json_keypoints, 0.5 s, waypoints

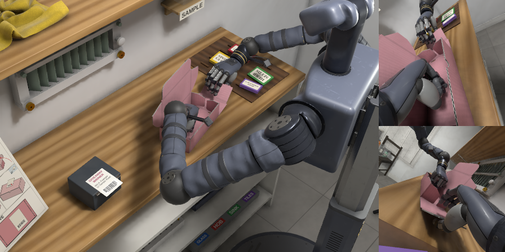R 470 -217 893, 10 61 -79, 13 78 62, 42, tips 15 18 125, 21 75 125, 4 75 125, -12 76 121, -28 78 109. L 470 -14 875, 2 -10 -100, -19 98 -10, 0, tips 21 -43 80, 18 -44 123, 6 -44 74, -10 -40 67, -22 -39 60. Base. Camera -165 1223 2268, 33 -63 -70, -87 -50 5
{"right": {"points": [457.4, -290.1, 987.8, 465.6, -241.0, 874.3, 473.7, -192.9, 912.6], "thumb": [14.9, 18.1, 124.5], "index": [20.8, 74.7, 125.2], "middle": [4.2, 75.4, 124.9], "ring": [-12.1, 76.1, 121.4], "little": [-27.8, 78.3, 109.3]}, "left": {"points": [467.5, -2.1, 994.4, 467.8, -3.8, 874.0, 471.5, -23.3, 876.0], "thumb": [21.4, -43.4, 80.5], "index": [17.8, -44.3, 123.3], "middle": [6.1, -44.0, 74.3], "ring": [-10.4, -40.1, 66.7], "little": [-22.4, -38.6, 60.0]}, "base": [0.0, 0.0, 0.000]}

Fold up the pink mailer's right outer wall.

{"right": {"points": [464.0, -235.8, 1030.8, 468.2, -194.6, 915.2, 472.7, -150.9, 942.6], "thumb": [15.1, 17.8, 124.6], "index": [21.3, 75.1, 125.3], "middle": [3.8, 75.4, 125.0], "ring": [-12.1, 76.0, 121.4], "little": [-27.7, 78.1, 109.3]}, "left": {"points": [467.6, -1.1, 987.4, 467.4, -1.8, 866.9, 471.1, -21.4, 868.7], "thumb": [21.4, -43.8, 80.3], "index": [16.3, -51.4, 125.8], "middle": [6.1, -44.0, 74.2], "ring": [-10.4, -40.1, 66.6], "little": [-22.3, -38.9, 60.1]}}
